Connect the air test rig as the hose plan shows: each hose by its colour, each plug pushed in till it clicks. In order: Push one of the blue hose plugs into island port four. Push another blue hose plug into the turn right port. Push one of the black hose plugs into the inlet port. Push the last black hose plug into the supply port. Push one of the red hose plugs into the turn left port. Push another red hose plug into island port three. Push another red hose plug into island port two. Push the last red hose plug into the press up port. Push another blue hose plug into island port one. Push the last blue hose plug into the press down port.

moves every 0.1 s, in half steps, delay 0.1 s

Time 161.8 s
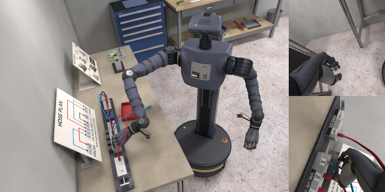C541 R419757437419548533462500407001t518535606i519556608m507545562r490543556l478542551e449698514 L629825459500600500549500587015t515468624i521438625m504438626r488437622l472435609e654752553

R500502497t501512494i502488493
Rt502515492i503485491
Rt502517491i502483489
Rt502519489i499480485
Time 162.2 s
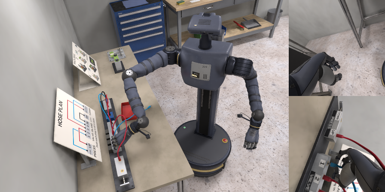C541 R419757436420550532462500407001t517535606i520557609m507545562r490543556l478542551e449699514 L629825459500600500549500587015t515468624i521438625m504438626r488437622l472435609e654752553

Rt504521487i503479483
Rt504517491i503483488r500500499
Rt503512494i502487491m500500499l500501499
R500500500t503511495i502488493l500500499
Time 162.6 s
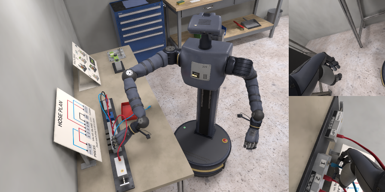C541 R419757436420550532462500407001t516535606i519557608m507545562r490543556l478542551e449699514 L629825459500600500549500587015t515468624i521438625m504438626r488437622l472435609e654752553

hold
Rt503512494i502487491l501499501
R501508501t503515492i501484489m500500501
R500518503t503517490i502483487
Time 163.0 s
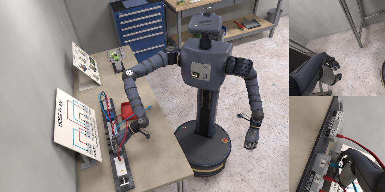C541 R419757436420550532462500407001t517535606i519557608m507545562r490543555l478542550e449698514 L629825459500600500549500587015t515468624i521438625m504438626r488437622l472435609e654752553

R500526503t503515492i503485490
R500532503t504517491i504483489
R500530503t504519490i504481487
R500534506t506521488i505479485
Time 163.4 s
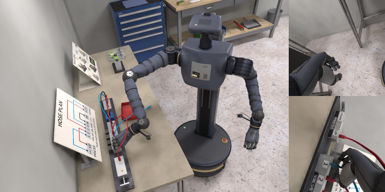C541 R419760436419550532462499407001t516535605i518557608m507545562r490543555l478542551e449700514 L630825459500600500549500587015t515468624i521438625m504438626r488437622l472435609e654751553

R500536506t505523486i506478483
hold
R498526504504498499500
Rt505522486
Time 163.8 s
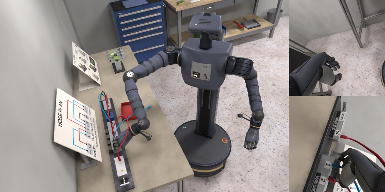C541 R419761437419550532462498407000t515536605i518557609m507545562r490543555l478542551e449702514 L630825459500600500549500587015t515468624i521438625m504438626r488437622l472435609e654752553

hold
hold
R500518503t503512494i503487493
R499510501t501500500i500499500e502496496
R499504501t500498500i500501500e502490496
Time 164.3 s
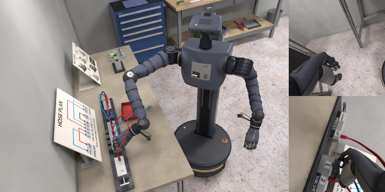C541 R420761437419550532463498407000t515536605i518558609m507545562r490543555l478542551e449702514 L630825459500600500549500587015t515468624i521438625m504438626r488437622l472435609e654752553

R499500501t500497501i500503500e500494500
R497496500t500496500i500503499
R501492499t500492501i499508499m500499503r500499502l500499501
R520478492t501493501m500499506r501496504l501498505
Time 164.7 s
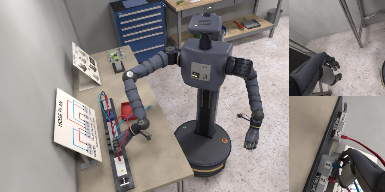C541 R419761437420550532463500407005t515533606i518560609m507545562r490543555l478542551e449700514 L629825459500600500549500587015t515468624i521438625m504438626r488437622l472435609e654752553

R542466483499498499500t502498501i499504500r500499505l500499504
R566464477496490490500t502501500m500500506r500499503l501498504
R583470478494482479500i500499500m499500506r500500506l500499505e497476503 Le500500500
R590478491493478474500e491474514
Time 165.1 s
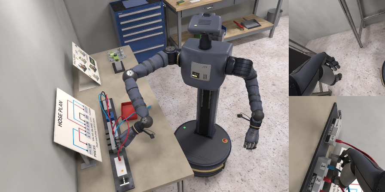C541 R428756433420553529466500406012t517528607i517567608m507544569r490541560l478540555e450698512 L629825459500600500549500587015t515468624i521438625m504438626r488437622l472435609e654752553

R596486507494476473500m500499503l500501503
R597494523496476471500r500500502l501500501
R592500532496476471500
R586502546496474471500
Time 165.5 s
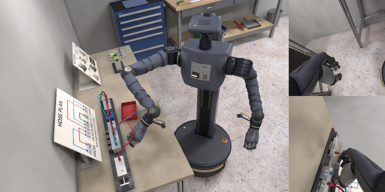C541 R448753433429569513483501401011t517529606i517566608m506543574r490540565l478539559e447694517 L629825459500600500549500587015t515468624i521438625m504438626r488437622l472435609e654752553

R575504561497474470500e469496561
R555502577500476470500
R531498591503476470500
R511496598504476469500
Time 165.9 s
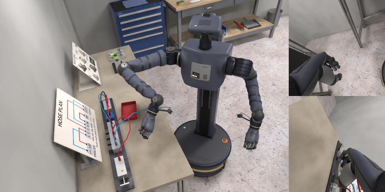C541 R465754445443582499502500400011t517529606i517566608m507543574r490540566l479539559e441693530 L629825459500600500549500587015t515468624i521438625m504438626r488437622l472435609e655752553

R497498600506476471500
R491498603507476472500e484498648
R491498603508476471500e498500649
R491496600508476471500e512506641
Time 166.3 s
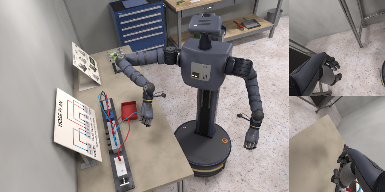C541 R467754466463592493520500402011t517529606i517566608m507543574r490540566l479539559e435694558 L629825459500600500549500587015t515468624i521438625m504438626r488437622l472435609e655752553

R491496600510476472500e524510636
R491496600510474472500
R491498600513474472500
R490496599514476474500
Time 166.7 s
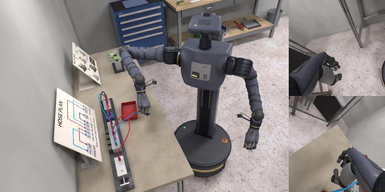C541 R467753488483598494538500407011t517529606i517566608m507543574r490540566l479539559e440696587 L629825459500600500549500587015t515468624i521438625m504438626r488437622l472435609e654752553

R490498599515476472500
R493506599517474474500
R493518596518474475500
R492544578518476475500
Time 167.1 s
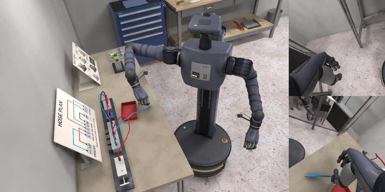C541 R467753509503600502554500416011t517529606i517566608m507543574r490540566l479539559e449699605 L629825459500600500549500587015t515468624i521438625m504438626r488437622l472435609e654752553

R493566555518478478500
R496570528515482484500
R498560510512486489500
R499538501
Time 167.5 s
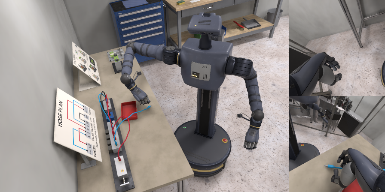C541 R466764522517598514567499426011t517529606i517566608m507543574r490540566l479539559e449699606 L629825459500600500549500587015t515468624i521438625m504438626r488437622l472435609e654752553

R500516500503498497500
hold
hold
hold
